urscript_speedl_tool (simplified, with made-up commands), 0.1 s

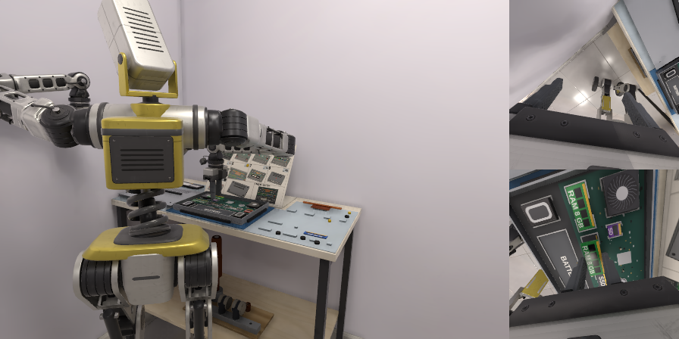R -155 366 1213, 0 100 0, 49 0 87, 29. L -628 133 1095, 0 100 0, 98 0 19, 110. Base. Camera 427, 1 20 98, 100 -3 0

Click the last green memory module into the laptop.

right: speedl(in_tool([0.006, -0.001, 0.015, 0.00, -0.04, -0.03]), a=5)
right: rq_move(207)
left: speedl(in_tool([0.000, 0.000, 0.000, 0.00, 0.00, 0.00]), a=5)
left: rq_move(0)
set_base([0.000, 0.000, 0.00])
